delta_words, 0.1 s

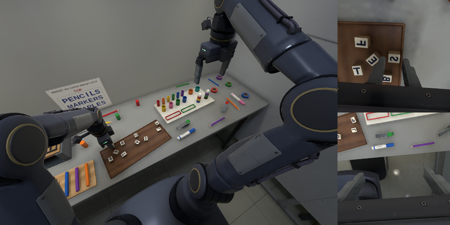R 156 271 413, 0 100 0, 89 0 46, 110. L -302 597 297, 0 100 0, -55 0 83, 31. Base. Camera 648, 0 76 65, 100 0 0

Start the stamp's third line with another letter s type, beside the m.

R right 0 tipaway 0 L down 4 away 1 B500500500
